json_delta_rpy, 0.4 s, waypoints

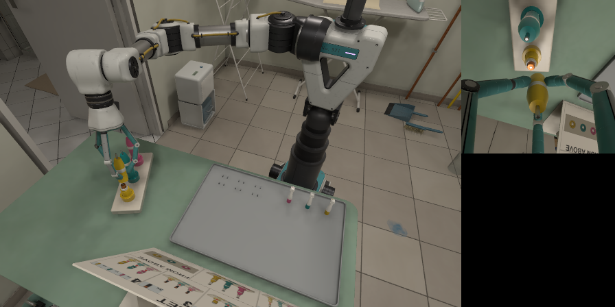R 671 -404 144, 21 15 -97, -12 98 13, 21, tips 0 -18 198, 14 8 199, -15 8 199. Base. Camera 913 95 704, -60 -35 -72, -51 86 1

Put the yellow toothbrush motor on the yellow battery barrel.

{"arm": {"position": {"x": 4.0, "y": -12.2, "z": -18.4}, "rotation": {"roll": -3.4, "pitch": 5.0, "yaw": -0.1}, "grip": 0.04, "thumb": {"thumb_x": 0.0, "thumb_y": 22.3, "thumb_z": -7.9}, "index": {"index_x": -29.0, "index_y": -16.5, "index_z": -13.5}, "middle": {"middle_x": 29.2, "middle_y": -18.6, "middle_z": -14.9}}, "base": {"forward": 0.1, "left": -0.1, "turn_left": 0.0}}
